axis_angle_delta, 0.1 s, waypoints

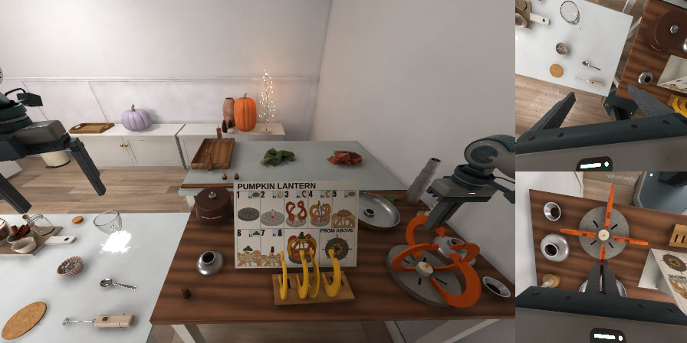R 558 -507 176, 0 0 -100, -9 100 0, 5. L 419 472 352, 0 0 -100, 48 -88 0, 128. Base. Camera 143 6 636, 82 6 -56, 8 -100 0

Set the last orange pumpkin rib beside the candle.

right position: 0.0 0.0 -0.6; rotation: -0.03 -0.89 -0.46 0.1; gripper: 0.0
left position: 0.0 0.0 0.0; rotation: -0.14 -0.07 -0.99 0.4
base: 0.0 0.0 0.0
